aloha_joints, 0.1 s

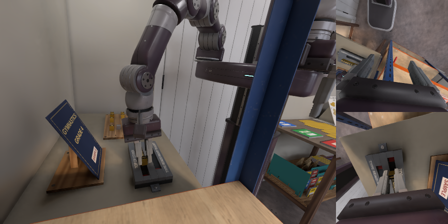R joints -20 68 16 65 7 36 122, 478 -16 902, -13 3 -99, 95 -30 -13, 17. L joints 5 4 20 142 0 13 -5, 269 209 1111, 0 0 -100, 0 100 0, 94. Torso joints 878. Base. Camera 672 307 1166, -60 -74 -30, -79 60 11
[0.092, 0.072, 0.357, 2.472, -0.003, 0.235, -0.088, 1.00, -0.355, 1.189, 0.284, 1.143, 0.125, 0.636, 2.124, 0.18, 0.878, 0.000, 0.000, 0.000]

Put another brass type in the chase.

[0.092, 0.072, 0.358, 2.472, -0.003, 0.235, -0.089, 1.00, -0.354, 1.200, 0.283, 1.133, 0.126, 0.634, 2.123, 0.11, 0.878, 0.000, 0.000, 0.000]
